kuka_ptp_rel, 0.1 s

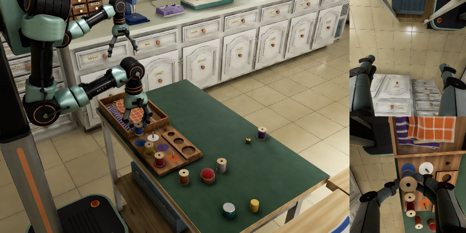R joints -21 -5 125 -4 -104 -3, 300 -224 104, 0 0 -100, 100 0 0, 24, tips 0 -21 145, 12 20 146, -12 21 147. L joints 19 17 91 17 -109 0, 506 338 162, 0 0 -100, -100 0 0, 126, tips 0 75 145, 12 -74 147, -12 -74 146. Torso joints 872. Base. Camera -117 -1169 827, 44 71 -56, 84 -54 -2

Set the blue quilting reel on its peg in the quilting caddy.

R: PTP_REL {A1 0.17, A2 0.16, A3 -0.41, A4 0.16, A5 0.22, A6 0.12}
R: GRIP(9.5)
L: PTP_REL {A1 0.04, A2 -0.04, A3 -0.05, A4 -0.05, A5 0.00, A6 -0.02}
